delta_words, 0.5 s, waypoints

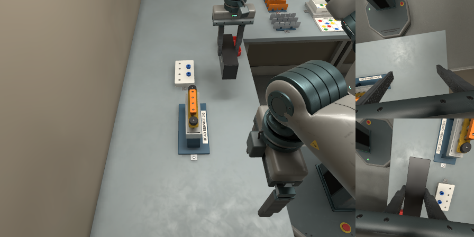R 156 550 725, 0 100 0, -100 0 1, 49. L 146 482 202, 0 100 0, -1 0 -100, 128. Base. Camera 729, -4 79 61, 100 5 0

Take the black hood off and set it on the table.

R right 18 down 111 away 25 tipaway 0 close 10 L right 0 tipaway 0 B500500500
